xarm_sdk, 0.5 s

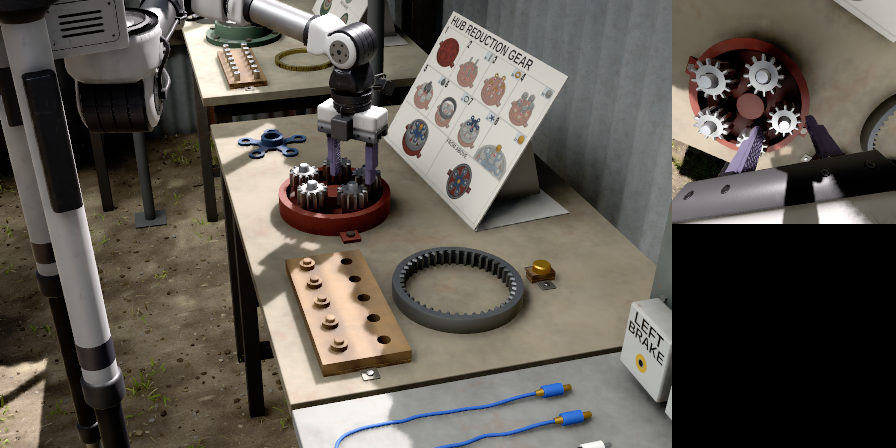R 616 -9 98, 1 0 -100, 50 -87 1, 59. Base. Camera -15 -1110 726, 41 76 -50, 88 -48 -1
arm.set_servo_cartesian([615.6, -8.9, 97.8, 179.7, -0.2, 30.0])
arm.set_gripper_position(456)
base.move(0.0, 0.0, 0.0)

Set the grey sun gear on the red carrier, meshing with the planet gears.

arm.set_servo_cartesian([615.8, -9.3, 108.9, 179.9, -0.1, 30.1])
base.move(0.4, 0.7, 0.0)
